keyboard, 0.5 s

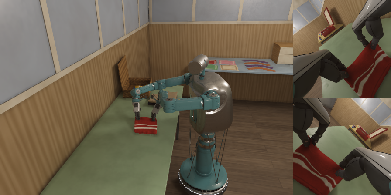R -100 929 1551, 5 100 -1, -8 -1 -100, 0, tips 15 34 124, 21 49 125, 8 50 124. L 28 930 1532, -16 99 3, 35 2 94, 0, tips 16 -36 125, 21 -50 125, 4 -51 123. Base. Camera 1040, -1 43 90, 100 3 0

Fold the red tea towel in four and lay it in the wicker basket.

R> a2 r47 w3 e3 x1 L> a4 r49 s2 e3
